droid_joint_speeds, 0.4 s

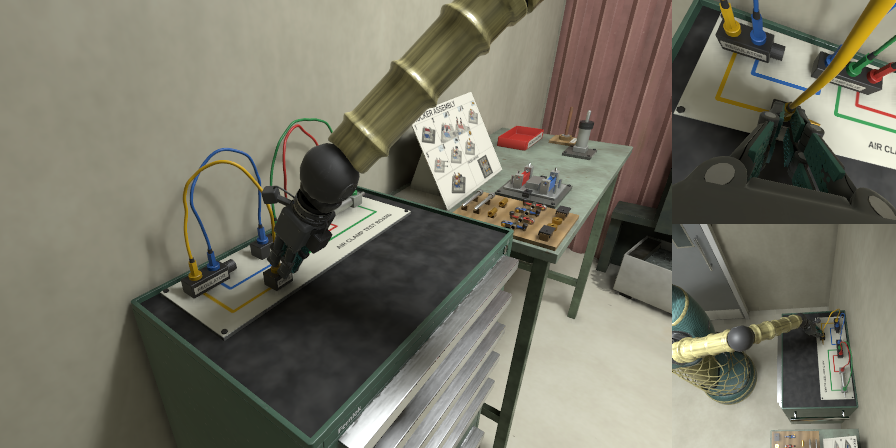R joints 124 12 30 95 -93 -33 87, 900 -86 68, 52 -4 -85, -8 -100 0, 12. Torso joints 733. Base. Camera 427 380 486, 53 -71 -47, -81 -59 -3

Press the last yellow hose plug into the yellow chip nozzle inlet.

[-0.04, 0.01, 0.02, -0.05, 0.13, -0.03, -0.14, 1.00, -0.001, 0.000, 0.000, 0.000]
